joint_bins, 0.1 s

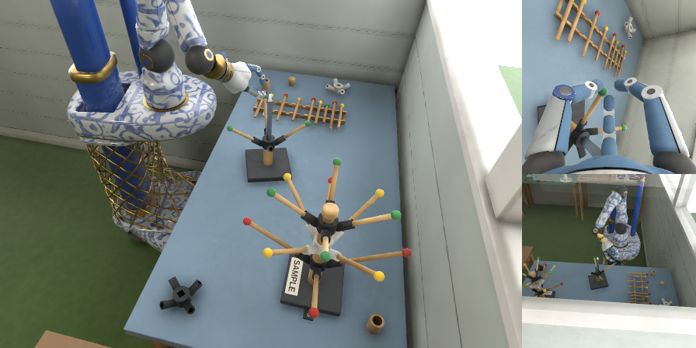R joints 22 5 -28 136 64 64 -87, 401 -91 209, 58 53 -62, 81 -27 53, 20, tips 0 -18 147, 16 9 146, -16 9 146. Torso joints 457. Base. Camera 469 -1070 819, -4 70 -71, 100 7 1

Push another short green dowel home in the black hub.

127 129 129 127 128 128 129 37 128 128 128 128 128 128 128 128 128 128 128 128 128
